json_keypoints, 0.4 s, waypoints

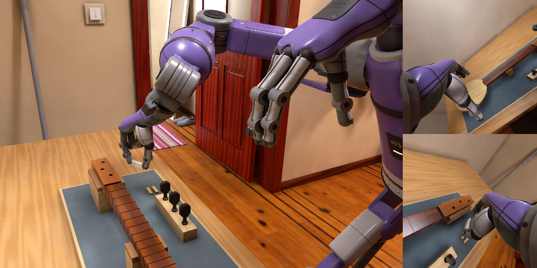R 587 -200 109, 0 0 -100, 57 -82 0, 18, tips 15 25 124, 16 71 126, 6 44 64, -10 42 57. L 478 214 324, 0 0 -100, -100 0 0, 96, tips 15 12 123, 21 -106 124, 4 -106 125, -13 -107 122. Base. Camera 719 516 452, -34 -87 -36, -93 36 1
{"right": {"points": [587.0, -200.2, 228.9, 576.1, -184.9, 108.9, 597.4, -215.9, 108.9], "thumb": [15.0, 24.5, 124.2], "index": [15.6, 70.5, 125.6], "middle": [6.2, 43.6, 63.9], "ring": [-10.3, 41.8, 56.9]}, "left": {"points": [477.7, 213.7, 444.3, 419.6, 213.7, 324.3, 535.6, 213.7, 324.3], "thumb": [15.1, 12.0, 123.1], "index": [21.1, -105.7, 124.2], "middle": [4.0, -106.2, 125.3], "ring": [-12.5, -106.9, 121.5]}, "base": [0.0, 0.0, 0.000]}

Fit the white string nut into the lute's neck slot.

{"right": {"points": [636.4, -163.5, 243.0, 625.7, -159.6, 123.0, 647.3, -167.1, 123.0], "thumb": [16.0, 36.4, 121.5], "index": [16.9, 58.7, 123.2], "middle": [6.2, 44.5, 62.9], "ring": [-10.2, 42.2, 56.1]}, "left": {"points": [477.8, 213.6, 444.3, 419.7, 213.6, 324.3, 535.7, 213.7, 324.3]}, "base": [-0.2, 0.0, 0.000]}
